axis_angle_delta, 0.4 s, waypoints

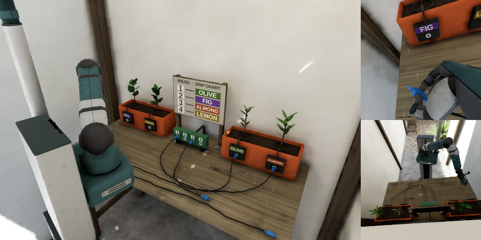R 296 635 107, -34 73 -59, 85 -2 -52, 3, tips 18 33 107, 18 58 108, 7 45 63. Base. Camera -192 -739 847, 58 67 -46, 75 -66 -1

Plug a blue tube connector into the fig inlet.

position: 3.9 0.2 0.0; rotation: 0.02 0.56 -0.83 18.7; gripper: 0.0; thumb: 0.1 1.1 -0.6; index: 0.2 -1.1 -0.7; middle: 0.0 0.0 0.0
base: 0.0 0.0 0.0
